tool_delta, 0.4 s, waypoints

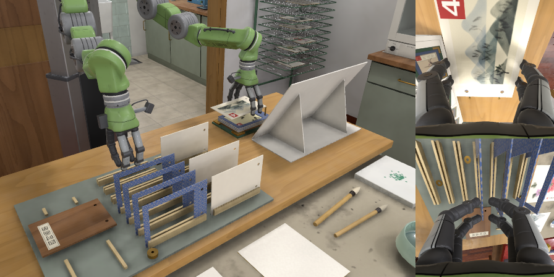R -193 491 757, 9 99 -11, 61 -15 -78, 13, tips 18 -15 147, 18 15 147, -18 15 147, -18 -14 146. L 153 563 1282, 0 100 0, -60 0 80, 119, tips 19 68 148, 18 -67 147, -18 -67 147, -18 68 148. Base. Camera 651, 1 49 87, 100 -2 0

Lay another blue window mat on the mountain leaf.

R501496513501500501500t500500500i500500500m500500500r500500500 L483500501500501500485t500481504i500530504m500529504r500471504 B500500500
